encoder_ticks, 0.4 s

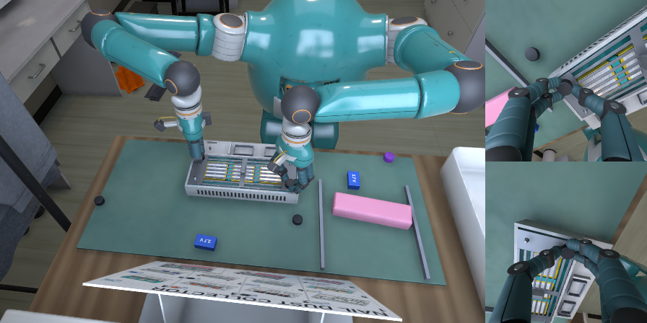R joints 120 98 -75 130 -73 88 42, 404 -278 868, 0 0 -100, -95 -31 0, 10, tips 0 -15 144, 12 8 145, -12 17 147. L joints 134 39 -83 95 -74 86 -43, 465 -41 866, 0 0 -100, -62 -78 0, 10, tips 0 15 144, 12 -14 145, -12 -10 145. Torso joints 321. Base. Camera 966 -76 1519, -64 -10 -76, -11 99 -3
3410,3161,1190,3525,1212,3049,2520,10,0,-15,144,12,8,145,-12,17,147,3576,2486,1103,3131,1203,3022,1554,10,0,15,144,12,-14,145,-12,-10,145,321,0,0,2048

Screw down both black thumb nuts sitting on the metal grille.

3408,3159,1190,3526,1210,3046,2531,13,0,-16,144,12,11,145,-12,19,147,3576,2483,1104,3127,1203,3024,1539,12,0,17,144,12,-16,145,-12,-12,145,322,0,0,2048
